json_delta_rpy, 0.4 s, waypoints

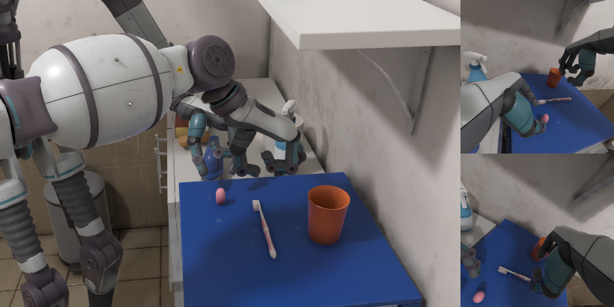R 637 105 119, 1 -1 -100, 77 64 0, 13, tips 24 35 133, 26 81 135, 8 54 93. L 490 138 68, 49 -51 -71, -72 -69 0, 23, tips 22 -28 154, 22 -88 155, 8 -55 93. Camera 1021 -501 582, -53 68 -50, 79 62 0

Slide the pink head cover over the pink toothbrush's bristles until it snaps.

{"right": {"position": {"x": -4.4, "y": -0.7, "z": -121.7}, "rotation": {"roll": 0.3, "pitch": 0.0, "yaw": -0.1}, "thumb": {"thumb_x": 0.0, "thumb_y": -0.1, "thumb_z": 0.0}, "index": {"index_x": -0.9, "index_y": -0.2, "index_z": 0.6}, "middle": {"middle_x": 0.0, "middle_y": -0.2, "middle_z": 0.3}}, "left": {"position": {"x": 21.3, "y": -22.6, "z": -35.7}, "rotation": {"roll": 0.0, "pitch": 0.3, "yaw": 1.5}, "thumb": {"thumb_x": 0.1, "thumb_y": 0.0, "thumb_z": 0.1}, "index": {"index_x": 0.5, "index_y": -0.5, "index_z": 0.3}, "middle": {"middle_x": -0.1, "middle_y": 0.0, "middle_z": 0.1}}}
